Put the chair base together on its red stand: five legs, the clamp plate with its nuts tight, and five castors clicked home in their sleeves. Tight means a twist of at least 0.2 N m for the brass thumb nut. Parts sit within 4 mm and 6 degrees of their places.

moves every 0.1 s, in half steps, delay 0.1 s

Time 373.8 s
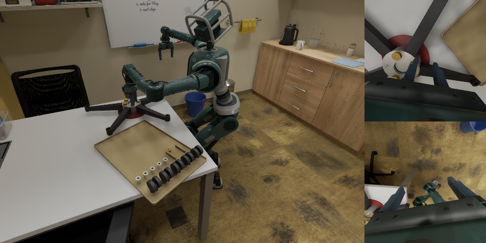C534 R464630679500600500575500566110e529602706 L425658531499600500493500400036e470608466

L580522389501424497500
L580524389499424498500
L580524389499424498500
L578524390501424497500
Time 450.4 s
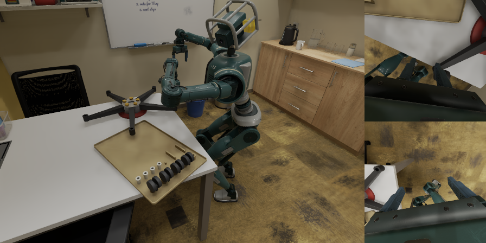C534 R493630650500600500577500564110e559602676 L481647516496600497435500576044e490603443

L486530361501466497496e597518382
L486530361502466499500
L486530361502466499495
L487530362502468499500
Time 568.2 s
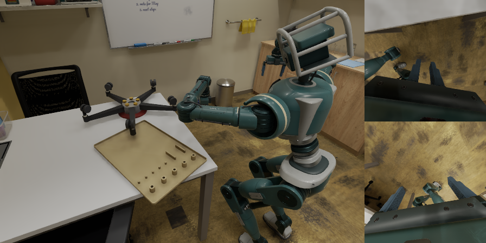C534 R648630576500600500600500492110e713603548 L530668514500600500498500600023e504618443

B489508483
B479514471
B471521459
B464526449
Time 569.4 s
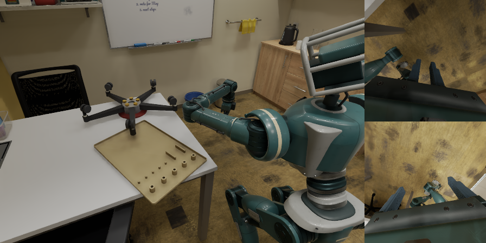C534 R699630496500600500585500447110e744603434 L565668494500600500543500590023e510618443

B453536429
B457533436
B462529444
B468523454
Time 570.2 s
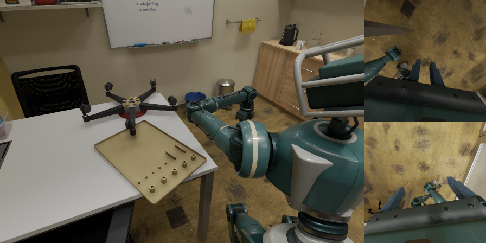C534 R710630437500600501566500425110e736603371 L581668474500600500568500573023e513618442

B486508500
B474517501
B462525501
B454530500
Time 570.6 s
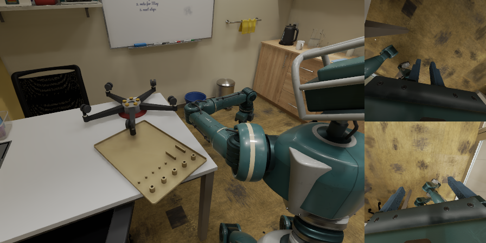C534 R705630430500600500566500425110e729603363 L576668468500600500568500573023e506618433

B450532500
B451533500
B455530500
B462525500
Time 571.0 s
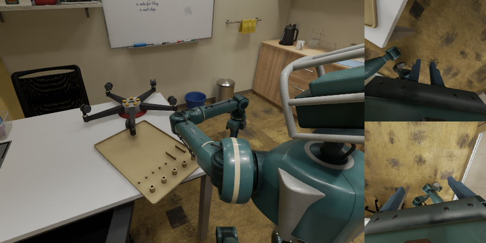C534 R689630411500600500566500425110e714603344 L561668448500600500568500574023e491618414

B472518500
B485510500
B496504500
B501505500
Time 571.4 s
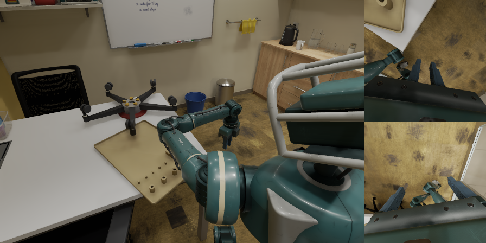C534 R681630401500600501566500425110e708603336 L553668439500600501568500574023e485618406

B502512500
B502520500
B501526500
B501531500
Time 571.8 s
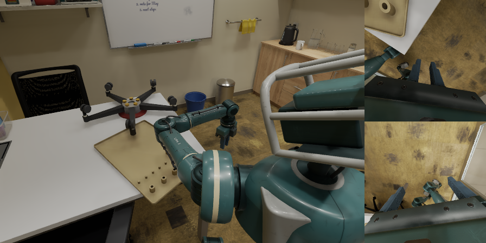C534 R676630403500600500566500425110e701603338 L548668440500600500568500574023e478618408

B502534500
B502536500
B502536501
B502534501
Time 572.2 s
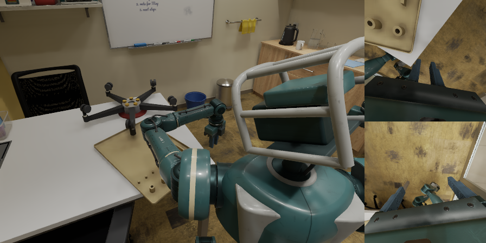C534 R662630405500600500566500425110e687603340 L533668442500600500568500574023e463618410

B502532500
B502528500
B501523500
B501517500
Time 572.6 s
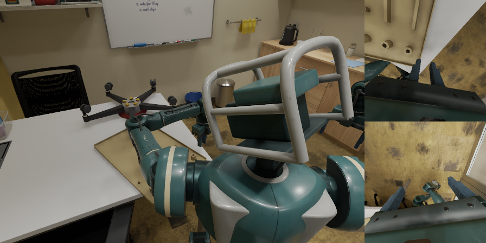C534 R649630407500600500566500425110e675603342 L520668444500600500568500574023e451618412

B501510500
hold
hold
hold
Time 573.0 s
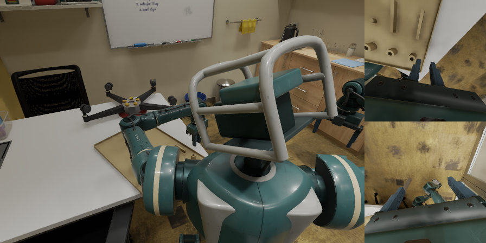C534 R645630408500600500566500425110e672603343 L517668445500600500568500574023e449618412

hold
hold
L501508502
L500518504500502500500
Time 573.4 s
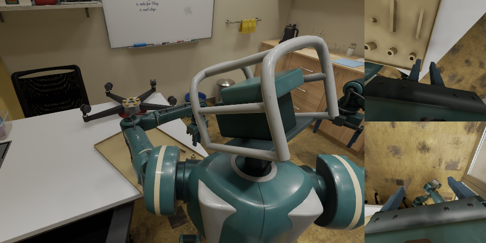C534 R646630408500600500566500425110e673603343 L517668445500600500568500574023e449618412

L500532509
L499540512500502500500
L500536509
L499526507500502500500
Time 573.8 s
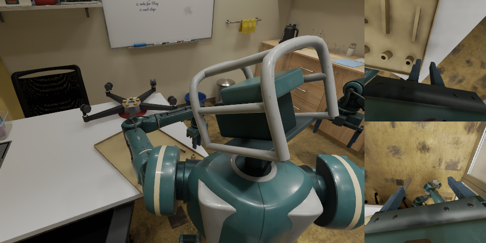C534 R646630408500600500566500425110e672603343 L517675447500600500569500573023e450621412

hold
hold
L500500500
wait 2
L507512496500502500500
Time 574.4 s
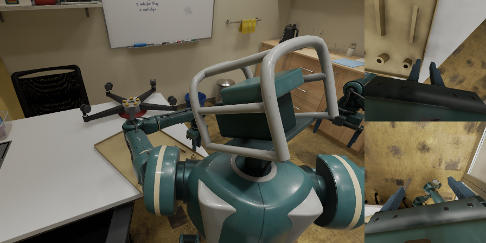C534 R646630408500600500566500425110e672603343 L517677447500600500569500572023e450622412

L513526495
L510534497500502500500
L502532499500500500494
L495522494
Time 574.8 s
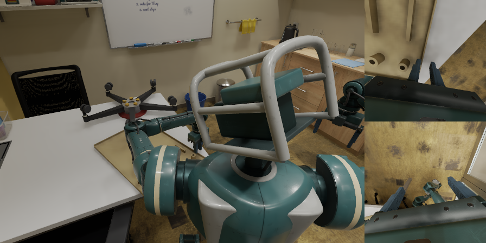C534 R646630408500600500566500425110e672603343 L519681446500600500570500571021e451624412

L492520493500500500479
L493502495
hold
hold
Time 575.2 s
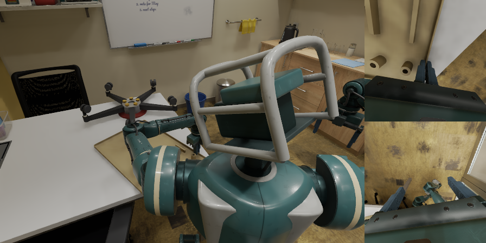C534 R646630408500600500566500425110e672603343 L517684445500600500570500572004e450626411

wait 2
L496500500
L487500498500502500500
L472500494
L457500491500504500500
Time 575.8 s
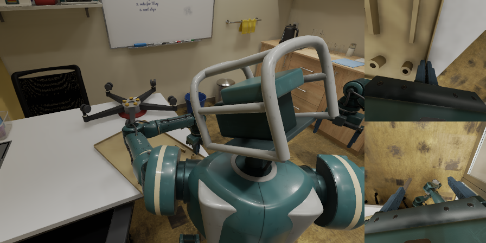C534 R646630408500600500566500425110e673603343 L515684445500600500570500571004e448626410

L444500488
L436500486498504501500e446488470
L428500483498504501500
L425500482498504501500
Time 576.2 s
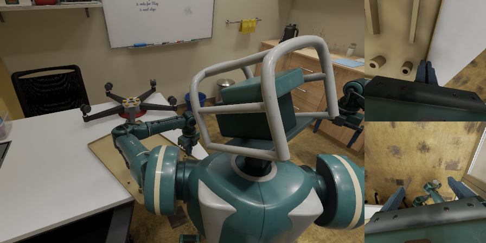C534 R646630408500600500566500425110e672603343 L503684442500600501573499569004e437624405

L425500482498504501500
L426500484
L426500484498502501500
L426500484498502501500
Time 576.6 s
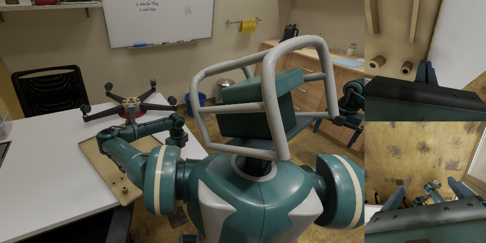C534 R646630408500600500566500425110e672603343 L489684439500600501575499566004e427623396

L429500485500504500500
L429500485
L427500486498502501500
L426500487498502501500
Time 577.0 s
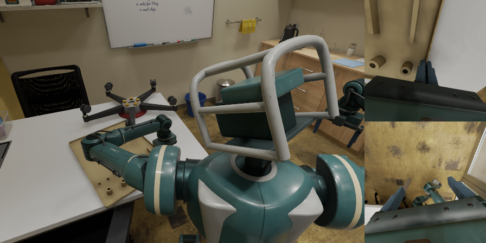C534 R646630408500600500566500425110e672603343 L474684436500600501578499563004e418621386

L426500487498504501500
L427500486500504500500
L427500486500504500500
L427500486500502500500
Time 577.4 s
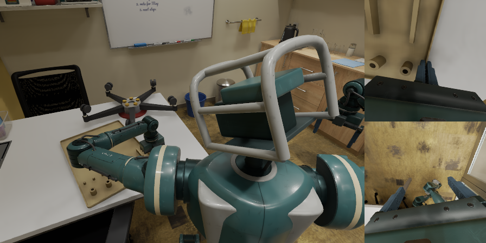C534 R646630408500600500566500425110e672603343 L459684434500600500580499560004e412618375

L426500487500502500500
L426500489500502500500
L426500489500502500500
L428500488500504500500
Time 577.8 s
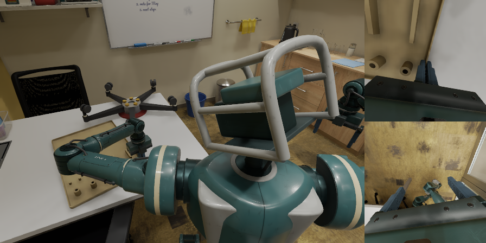C534 R646630408500600500566500425110e672603343 L445684431501600500582499557004e408615366

L426500489500504500500
L427500490500504500500
L426500491500504500500
L426500491500504500500
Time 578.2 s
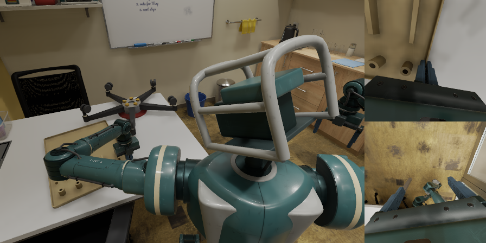C534 R646630408500600500566500425110e672603343 L430684429501600500585499553004e406613359

L427500490501504502500
L427500490501504502500
L427500493501504502500
L425500494501504502500
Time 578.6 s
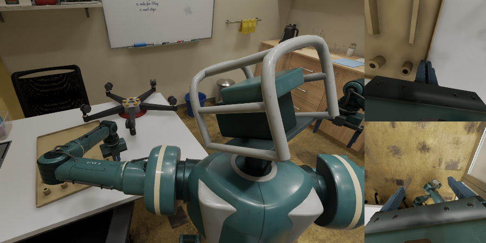C534 R646630408500600500566500425110e672603343 L415684427501600500587500549004e405611354

L425500494501504502500
L427500493503504501500
L427500493503504501500
L426500496503504501500
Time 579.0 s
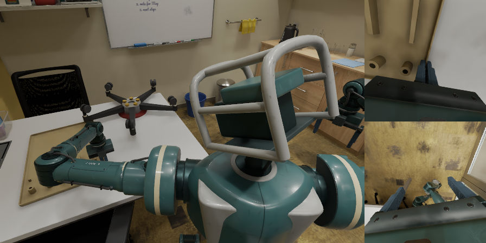C534 R646630408500600500566500425110e672603343 L401684426501600499589500545004e405611353

L427500498503504501500
L427500498503504501500
L428500497503504501500
L434500498503506501500
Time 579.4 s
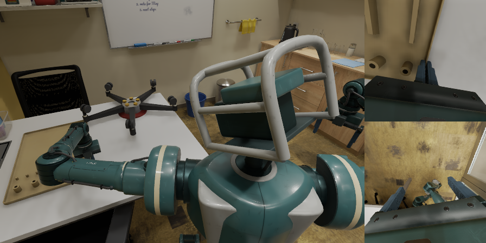C534 R646630408500600500566500425110e672603343 L385684425501600499591499541004e405611355

L444500500
L454500502504504503500
L467500501
L479500502
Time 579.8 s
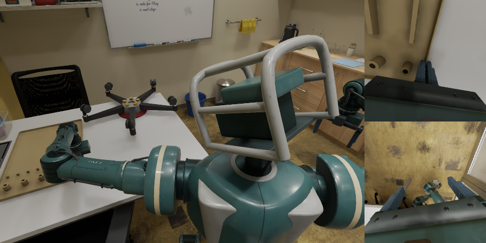C534 R646630408500600500566500425110e672603343 L376684425501600499592500538004e406613358

hold
L498500501503500501500
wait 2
L504500503503500501512
L506498503
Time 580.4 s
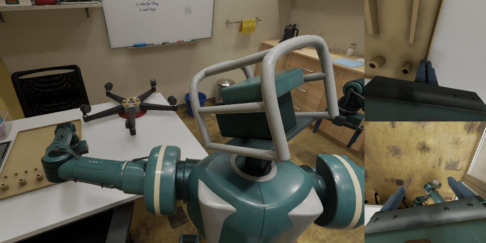C534 R646630408500600500566500425110e672603343 L375684425500600499592500538006e406613358

L506486503
L504470503
L509446500
L522426500500500500508
